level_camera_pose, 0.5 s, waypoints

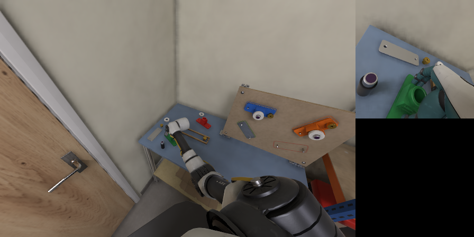R -50 687 563, 0 100 0, -62 0 79, 62, tips 15 8 124, 24 85 125, 6 85 125, -10 40 66, -22 39 59. Base. Head -30 42. Camera 1544, 0 67 74, 100 0 0
R488672391500600500438500579062t500500500i500500500m500500500r500500500l500500500 B500500500 E500500

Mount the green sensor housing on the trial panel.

R488672391500600500438500579044t500508500i500490500m500490500
